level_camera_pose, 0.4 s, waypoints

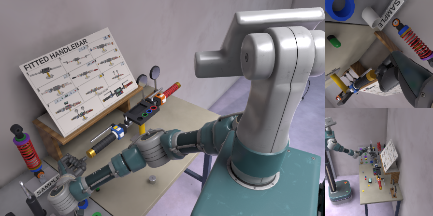R -326 773 676, 44 7 90, -86 33 39, 0, tips 21 44 80, 18 46 124, 6 44 75, -10 41 66, -22 39 60. Base. Camera 924, -2 62 78, 100 3 0
R419693419544507590414533539000t500500500i500500500m500500500r500500500l500500500 B500500500

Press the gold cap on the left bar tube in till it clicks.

R419693420544507590414533539000t500501500i500502501r500500501
